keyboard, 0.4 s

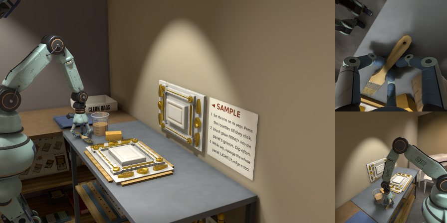R -520 744 2032, -1 100 0, 77 1 63, 23, tips 0 -21 132, 16 10 131, -16 10 132. Base. Camera 755, 0 27 96, 100 -1 0

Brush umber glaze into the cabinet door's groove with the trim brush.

> r23 x15
